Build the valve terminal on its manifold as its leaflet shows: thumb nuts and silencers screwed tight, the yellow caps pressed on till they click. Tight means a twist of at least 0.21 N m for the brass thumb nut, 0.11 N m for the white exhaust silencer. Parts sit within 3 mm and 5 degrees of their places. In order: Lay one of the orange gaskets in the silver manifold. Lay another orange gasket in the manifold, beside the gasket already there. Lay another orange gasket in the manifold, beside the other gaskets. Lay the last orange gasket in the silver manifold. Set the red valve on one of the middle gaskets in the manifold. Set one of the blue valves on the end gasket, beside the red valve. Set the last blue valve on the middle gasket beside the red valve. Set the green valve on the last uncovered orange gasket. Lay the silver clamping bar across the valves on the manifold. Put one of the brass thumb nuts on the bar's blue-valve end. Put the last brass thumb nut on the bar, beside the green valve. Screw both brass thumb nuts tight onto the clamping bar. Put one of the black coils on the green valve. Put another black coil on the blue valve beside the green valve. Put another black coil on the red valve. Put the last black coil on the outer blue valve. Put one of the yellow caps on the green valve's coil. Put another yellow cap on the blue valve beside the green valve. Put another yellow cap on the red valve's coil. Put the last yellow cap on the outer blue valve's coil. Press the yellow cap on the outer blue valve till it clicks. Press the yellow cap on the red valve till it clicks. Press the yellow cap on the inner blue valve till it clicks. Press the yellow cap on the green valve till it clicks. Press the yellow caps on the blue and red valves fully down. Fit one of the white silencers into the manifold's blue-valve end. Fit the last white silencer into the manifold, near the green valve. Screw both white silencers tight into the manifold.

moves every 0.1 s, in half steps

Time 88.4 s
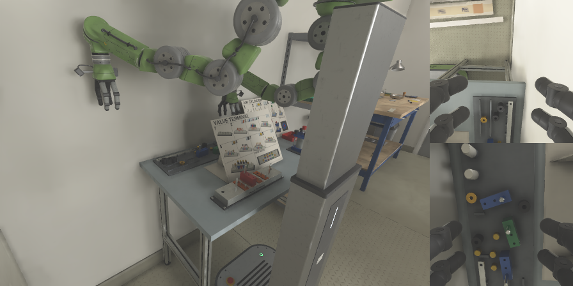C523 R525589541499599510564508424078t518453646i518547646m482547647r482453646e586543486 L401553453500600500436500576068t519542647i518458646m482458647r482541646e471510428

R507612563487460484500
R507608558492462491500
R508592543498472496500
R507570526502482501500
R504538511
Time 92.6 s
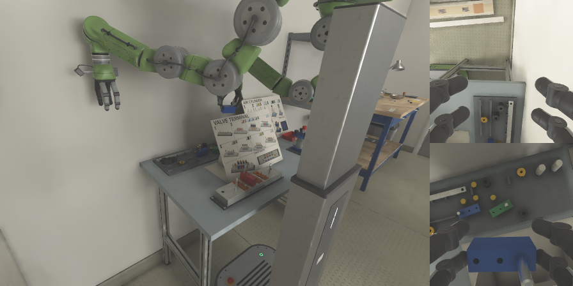C523 R521562517481595525586504550062t518461647i518539646m482542647r482458647e596537475 L401553453500600500436500576068t519542647i518458646m482458647r482541646e471510428

R510440386516436493500
R515468377515436489500r500511499
R521496372510438488500m500488499
R523524373507440485500r500512499
R522546377504440483500m500487499
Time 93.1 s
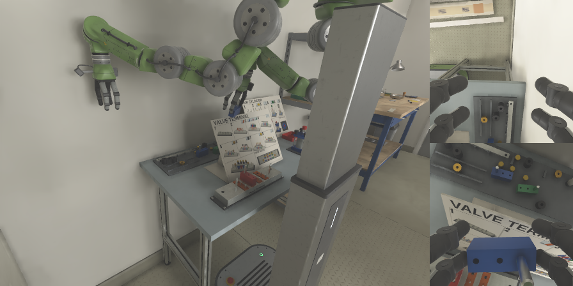C523 R525558487476594525549490587062t518461647i518539646m482542647r482458647e609535470 L401553453500600500436500576068t519542647i518458646m482458647r482541646e471510428

R518566385501438480500r500513499
R515580395497438479500m500487498
R513588404491440479500m500486498r500514499
R513596409488440480500
R514602412485440480500r500515498
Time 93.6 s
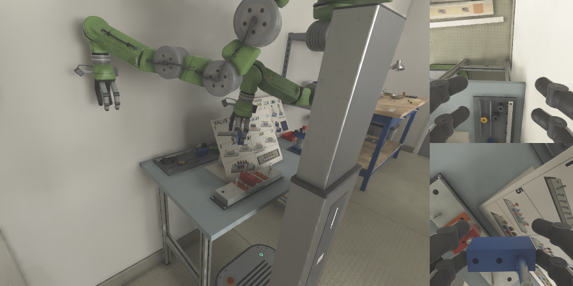C523 R529580459485598511492488599062t518461647i518539646m482541647r482458647e610540471 L401553453500600500436500576068t519542647i518458646m482458647r482541646e471511428

R512602414481442482500m500486498
R513602417483442486500r500516498
R513600419491444492500m500485498r500516498
R511592431496452499500
R508578450497466503500r500517498
